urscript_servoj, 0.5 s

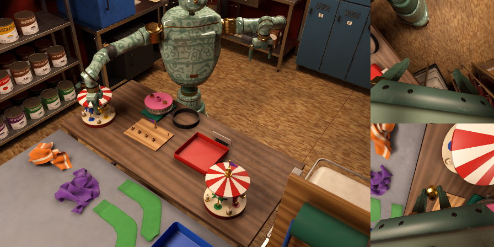R joints 79 67 -64 55 119 -118 -48, 462 -615 206, 0 1 -100, -96 27 0, 26. L joints 118 79 -88 125 161 -138 101, 326 357 342, 0 0 -100, 0 100 0, 110. Torso joints 399. Base. Camera 1983 -427 1352, -74 15 -65, 19 98 1
servoj([1.3737, 1.1749, -1.1248, 0.9677, 2.0718, -2.0554, -0.8412]) # right
rq_move(195) # right
servoj([2.0574, 1.3854, -1.5384, 2.1845, 2.8032, -2.3999, 1.7598]) # left
rq_move(0) # left
set_torso([0.399])
set_base([0.000, 0.000, 0.0000])

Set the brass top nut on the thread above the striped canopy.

servoj([1.3756, 1.1725, -1.1256, 0.9675, 2.0715, -2.0579, -0.8379]) # right
rq_move(218) # right
servoj([2.0548, 1.3860, -1.5385, 2.1807, 2.8003, -2.3989, 1.7545]) # left
set_base([-0.025, -0.017, -0.0048])
